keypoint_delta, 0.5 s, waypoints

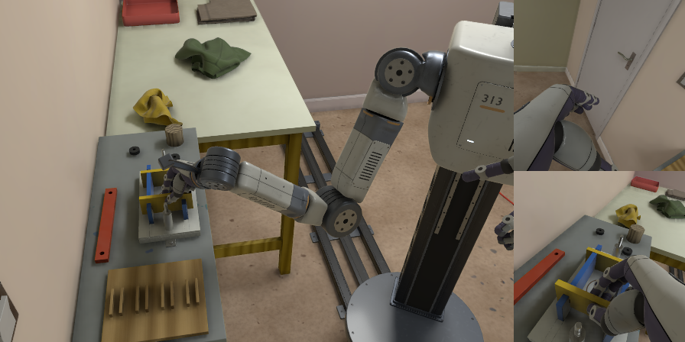R -197 735 778, -46 88 -6, -26 -7 96, 4, tips 17 40 123, 23 60 124, 5 58 122, -10 40 66, -21 39 60. L 332 453 474, -83 56 -4, -3 3 100, 96, tips 15 12 123, 21 -106 124, 4 -106 125, -13 -107 122, -28 -104 102. Base. Camera 811, 1 64 77, 100 -1 0

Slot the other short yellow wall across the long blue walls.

R501516501497499503500499495t501517493i498491497m500493497l500499500 L500500500 B500500500
